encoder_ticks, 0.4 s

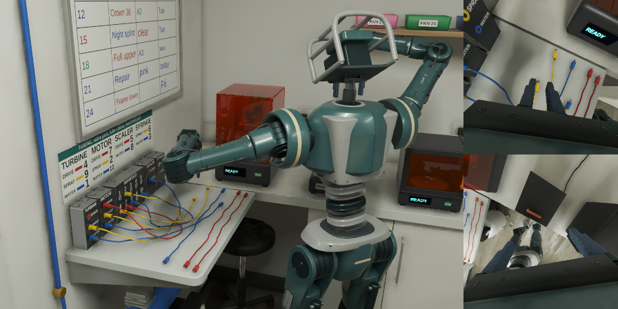R joints -12 133 44 109 139 -96 44, 334 -251 427, 0 0 -100, 0 -100 0, 110. L joints 44 69 -49 105 75 -61 0, 507 329 113, 44 -25 -86, -50 -86 -1, 22. Torso joints 499. Base. Camera -1064 913 773, 85 -41 -33, -42 -91 2
1915,3565,2544,3291,3626,957,2545,110,2545,2835,1494,3240,2897,1358,2044,22,499,0,0,2048

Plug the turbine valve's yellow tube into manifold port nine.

1915,3565,2544,3291,3626,957,2545,110,2493,2798,1469,3182,2882,1429,1967,22,499,0,0,2048
